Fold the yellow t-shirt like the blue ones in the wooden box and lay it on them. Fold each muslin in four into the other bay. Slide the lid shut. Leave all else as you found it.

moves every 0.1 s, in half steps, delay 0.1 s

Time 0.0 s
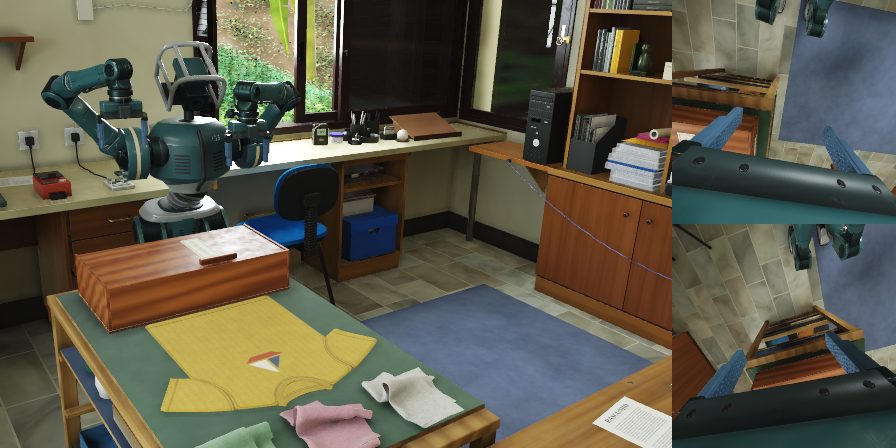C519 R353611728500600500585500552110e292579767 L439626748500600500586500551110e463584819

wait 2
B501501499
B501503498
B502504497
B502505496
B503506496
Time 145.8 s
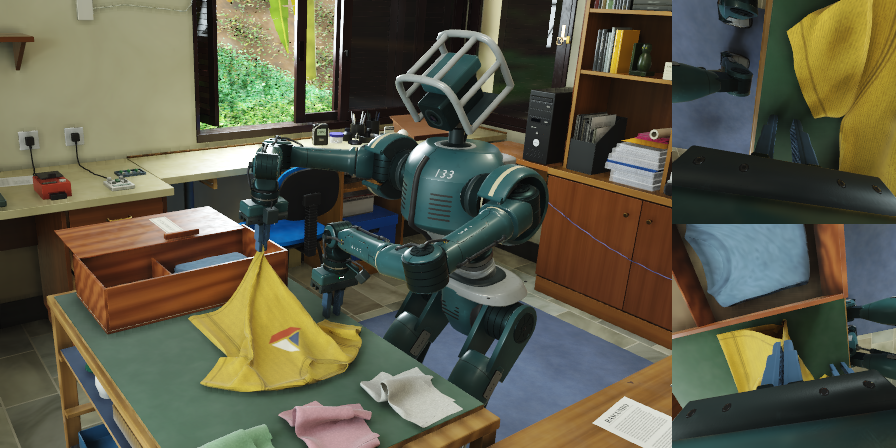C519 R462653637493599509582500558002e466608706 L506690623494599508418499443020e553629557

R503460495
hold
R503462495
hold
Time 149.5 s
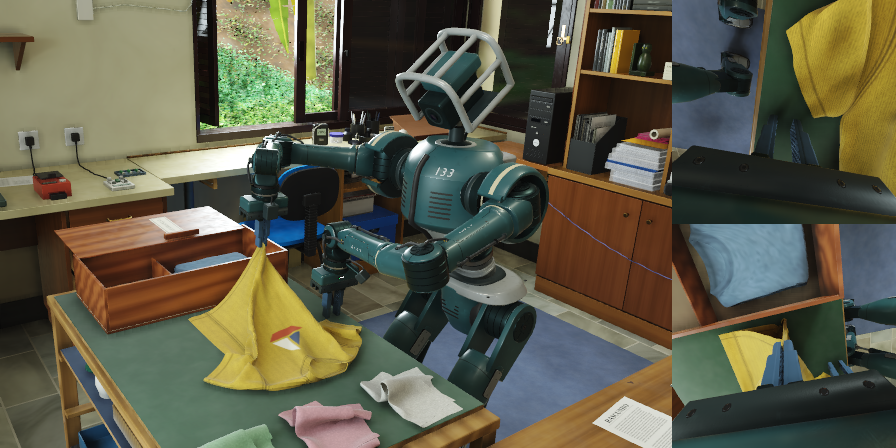C519 R462650637493599509582500558002e466605707 L506690623494600508418500443020e553629557

hold
R504446493
hold
hold
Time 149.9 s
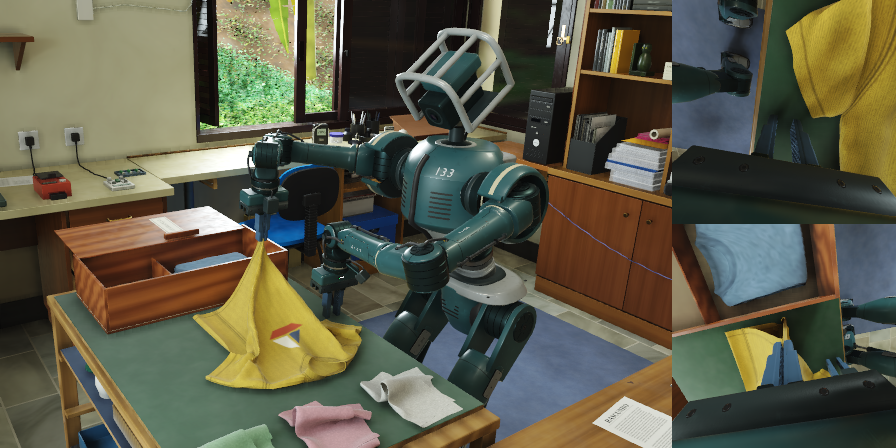C519 R462647637494599509582500558002e466604706 L506690623494600508418500443020e553629557

R503452495e501486498
R503448495e502480501
R503448495e502478501
Re502478496
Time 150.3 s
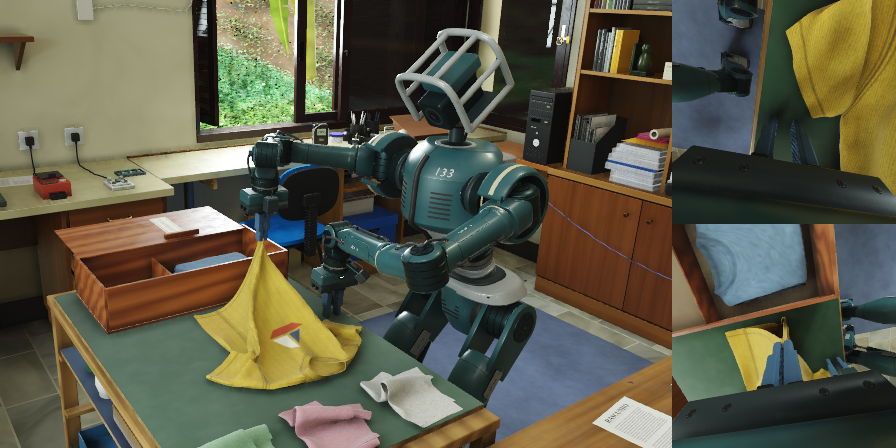C519 R462646637494599509582500558002e466604706 L506690623494600508418500443020e553629557

Re502478496
Re501482498
Re501484498
Re501486498
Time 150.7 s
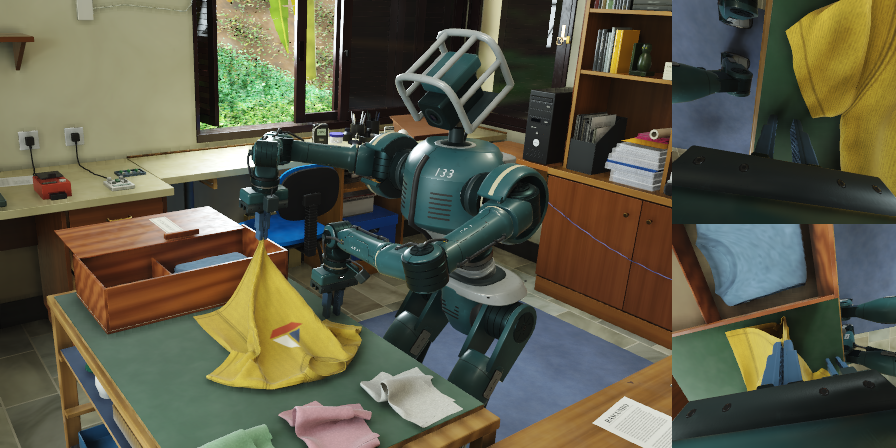C519 R462646637494599509582500558002e466603706 L506690623494600508418500443020e553629557

Re501486498
Re501486498
Re501486498
Re501484498
R503450495e501484498
R503446495e501484498
Re502478496
R504458493e502482501
Re502484501
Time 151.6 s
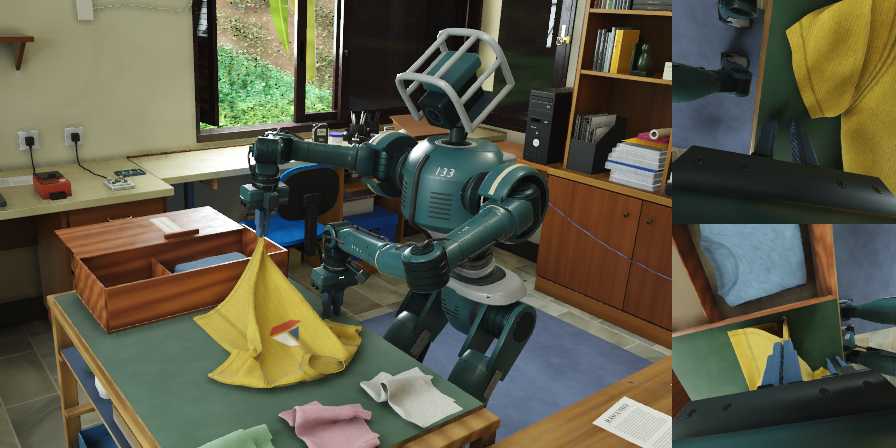C519 R462644637493599510582500558002e466602706 L506690623494600508418500443020e553629557

Re502488501
Re502488501
Re502488501
Re502488501
Re502488501
Re502488501
R504458493e501488503
R504454493e501488503
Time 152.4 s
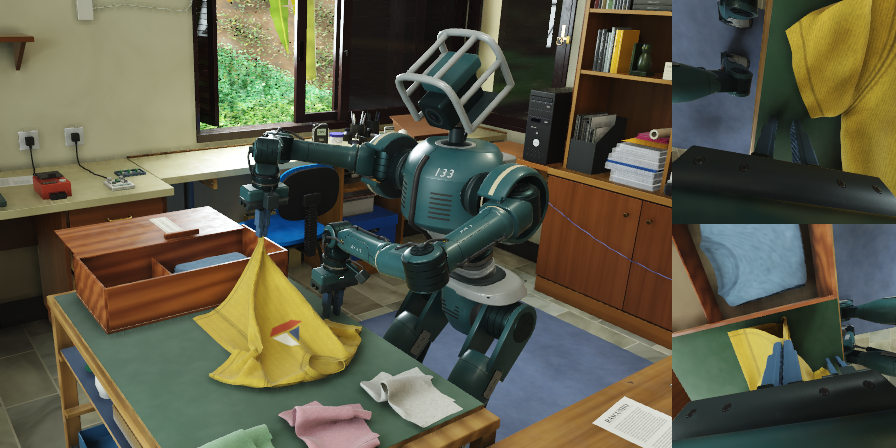C519 R462644637493599510582500558002e466602706 L506690623494600508418500443020e553629557

R503452495e502482501
Re502484501
Re502486501
Re502488501
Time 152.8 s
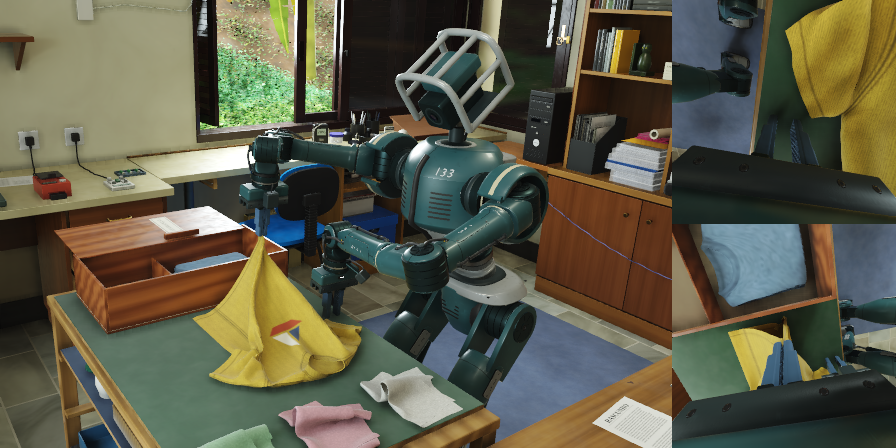C519 R462643637493599509581500558002e466602706 L506690623494600508418500443020e553629557

Re502488501
Re501488498
Re501488498
Re501488498
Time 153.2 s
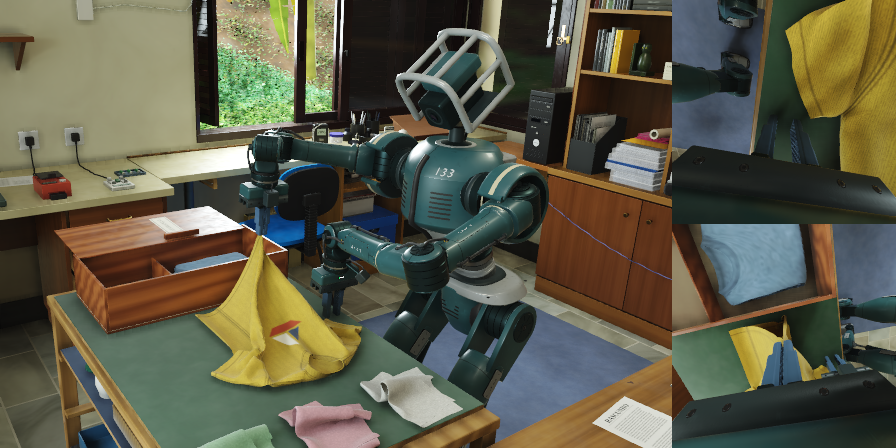C519 R462643637494599509582500558002e466602706 L506690623494600508418500443020e553629557

Re501486498
Re501486498
R503458495e501488498
R504456496e502482496
Re503482499
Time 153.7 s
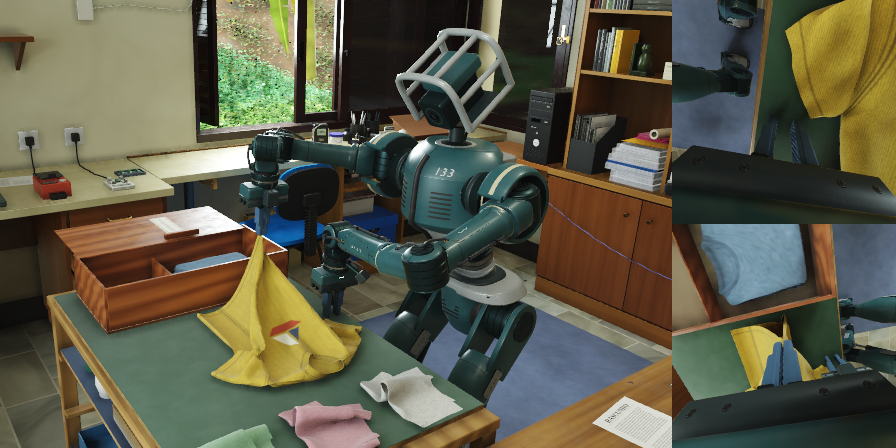C519 R462642637494599509582500558002e466602706 L506690623494600508418500443020e553629557

Re503484499
Re501486498
Re501486498
Re501486498
Re501486498
Re501486498
Re503484499
R502456496e503476499
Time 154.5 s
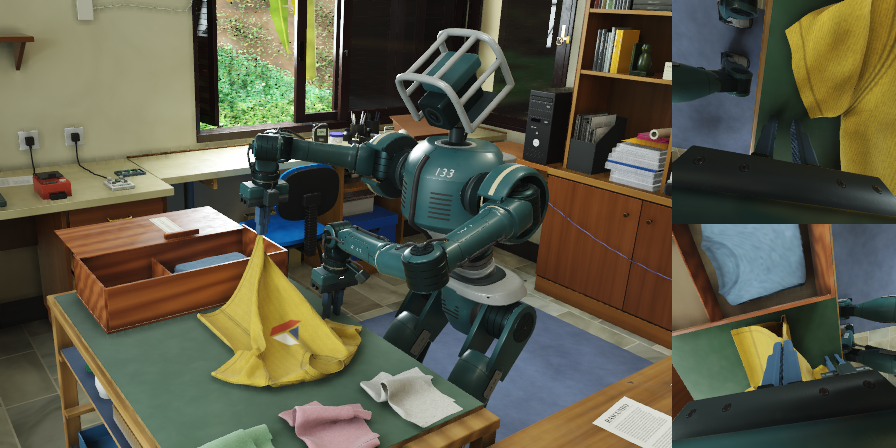C519 R462642637494599509582500558002e466602706 L506690623494600508418500443020e553629557

R502454496e503476499
Re503478499
R503456495e502482496
Re503480499
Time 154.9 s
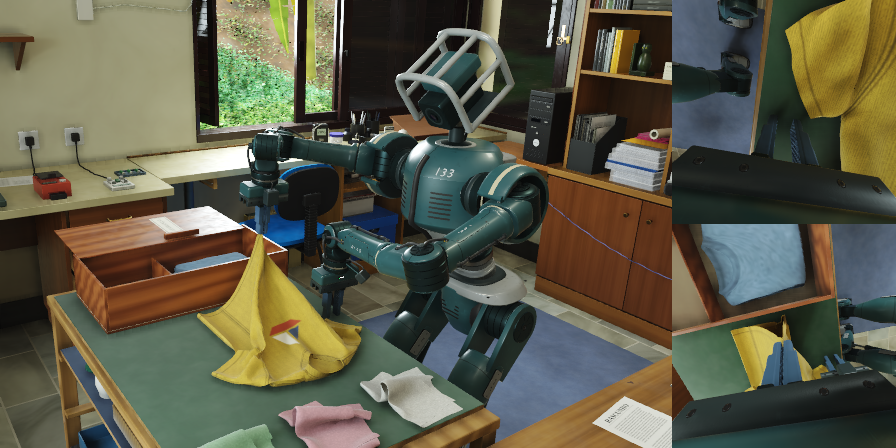C519 R462642637494599509582500558002e466601706 L506690623494600508418500443020e553629557

Re503482499
Re503482499
Re503482499
Re503482499
R503458495e502484496
R503466495e502486501
R503474495e501490498
R501484494500500504500e500496500
